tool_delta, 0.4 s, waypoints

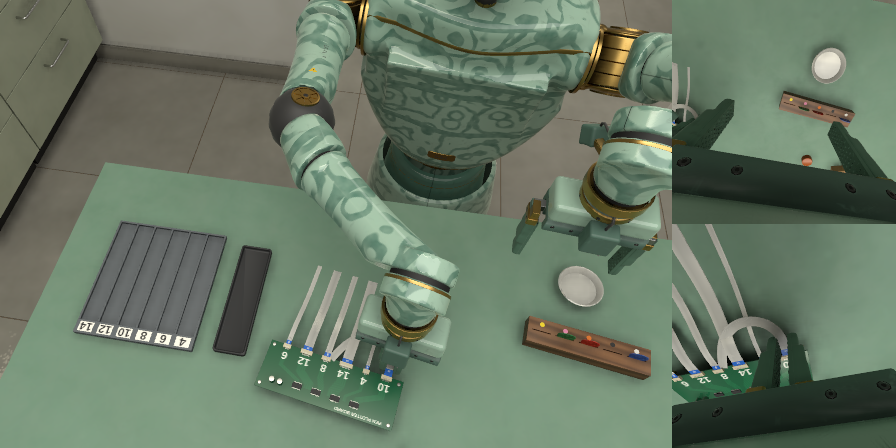R 88 758 234, -6 99 -14, 95 1 -32, 10. L 301 604 328, 0 100 0, 97 0 -24, 110. Camera 784, 1 85 52, 100 -1 0

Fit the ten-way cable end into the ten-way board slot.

R492499501500499500495 L500500500
